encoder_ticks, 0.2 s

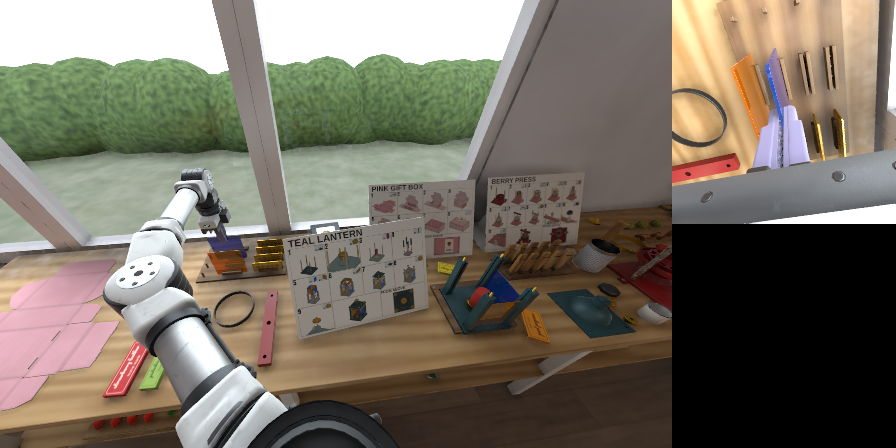R joints -50 93 91 47 87 89 -87, 865 304 152, 4 0 -100, 100 -1 4, 2. Torso joints 671. Base. Head -7 39. Camera 255 -10 674, 77 -9 -63, -12 -99 0
1480,3103,3084,2587,3041,3059,1057,2,671,0,0,2048,1969,2491

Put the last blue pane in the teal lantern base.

1483,3151,3064,2583,3018,3106,1055,0,671,0,0,2048,1967,2491
